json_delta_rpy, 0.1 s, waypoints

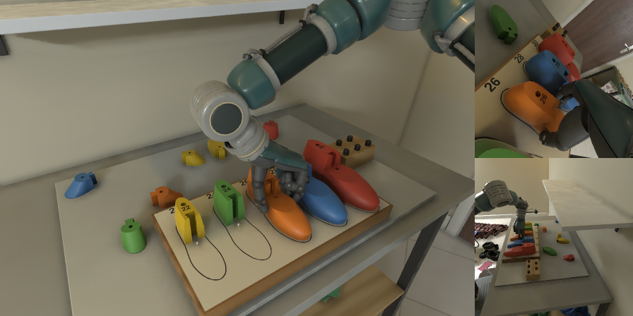R 421 -107 872, -19 4 -98, -19 -98 0, 46, tips 15 14 125, 24 73 126, 6 75 126, -10 43 56, -22 42 51. Base. Camera 167 221 1226, 63 -56 -54, -67 -74 -1

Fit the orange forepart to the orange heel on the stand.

{"arm": {"position": {"x": 0.0, "y": 0.0, "z": 30.0}, "rotation": {"roll": 0.0, "pitch": -0.1, "yaw": 0.0}, "grip": 0.58, "thumb": {"thumb_x": -0.1, "thumb_y": -2.5, "thumb_z": 0.0}, "index": {"index_x": 0.0, "index_y": 8.0, "index_z": 0.0}, "middle": {"middle_x": 0.0, "middle_y": 6.0, "middle_z": 0.0}, "ring": {"ring_x": 0.0, "ring_y": -1.0, "ring_z": 3.0}, "little": {"little_x": 1.0, "little_y": -2.0, "little_z": 5.0}}, "base": {"forward": -0.6, "left": 0.1, "turn_left": 0.0}}
